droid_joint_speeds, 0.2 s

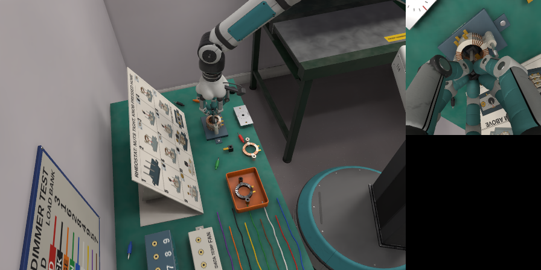R joints 0 53 79 0 45 -21, 701 1 102, 3 0 -100, 94 35 3, 14, tips 0 -14 147, 13 -4 146, 9 12 147, -9 12 146, -13 -5 146. Torso joints 753. Camera 555 717 884, 16 -60 -78, -98 -17 -7

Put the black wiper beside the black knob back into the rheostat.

[0.01, 0.17, -0.04, 0.00, -0.12, -0.01, 1.00, 0.000, 0.000, 0.000, 0.000, 0.000, 0.000, 0.000, 0.000, 0.000, 0.000, 0.000, 0.000, 0.000, 0.000, 0.000, 0.000]
